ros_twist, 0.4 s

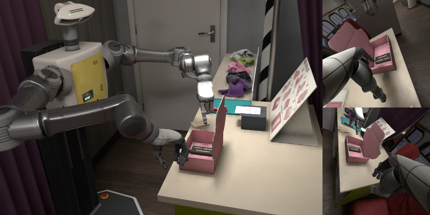R 646 -314 1020, 5 8 -100, 56 82 9, 28, tips 15 29 134, 25 72 135, 7 73 135, -11 73 131. L 606 134 965, 0 1 -100, -46 89 0, 73, tips 9 10 133, 16 -112 134, 6 -47 81, -11 -44 72. Base. Camera 995 -1055 1581, -41 81 -41, 91 42 -7

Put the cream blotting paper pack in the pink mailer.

right_twist: {linear: {x: 0.000, y: 0.000, z: 0.000}, angular: {x: 0.00, y: 0.00, z: 0.00}}
right_gripper: {position: 0.028}
right_thumb: {thumb_x: 0.000, thumb_y: 0.000, thumb_z: 0.000}
right_index: {index_x: 0.000, index_y: 0.000, index_z: 0.000}
right_middle: {middle_x: 0.000, middle_y: 0.000, middle_z: 0.000}
right_ring: {ring_x: 0.000, ring_y: 0.000, ring_z: 0.000}
left_twist: {linear: {x: -0.052, y: 0.105, z: -0.017}, angular: {x: 0.00, y: 0.00, z: 0.22}}
left_gripper: {position: 0.054}
left_thumb: {thumb_x: 0.007, thumb_y: -0.031, thumb_z: 0.001}
left_index: {index_x: 0.000, index_y: 0.037, index_z: 0.000}
left_middle: {middle_x: 0.000, middle_y: 0.000, middle_z: 0.000}
left_ring: {ring_x: 0.000, ring_y: 0.000, ring_z: 0.000}
cmd_vel: {linear: {x: 0.000, y: 0.000}, angular: {z: 0.000}}
